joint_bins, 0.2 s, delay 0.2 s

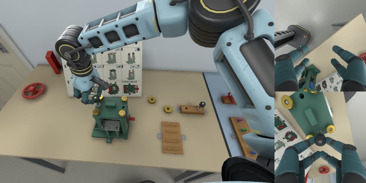R joints 117 1 -118 83 -60 64 114, 464 62 1079, 6 7 -100, -71 71 1, 17, tips 19 -16 130, 19 17 130, -19 5 126, -19 -5 126. L joints 120 99 -104 126 -84 105 58, 335 399 1128, -1 -1 -100, 87 50 -1, 56, tips 19 36 131, 19 -36 131, -19 -36 131, -19 36 131. Torso joints 792. Base. Camera 127 -18 1486, 60 -17 -78, -28 -96 0

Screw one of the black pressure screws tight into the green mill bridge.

128 128 127 128 129 128 137 19 129 106 139 128 161 150 128 150 144 128 106 144 128 128 128 128 128 128 128 129 128 128 128 128 128 128 128 128 128 128 128 128 128 128 128 128
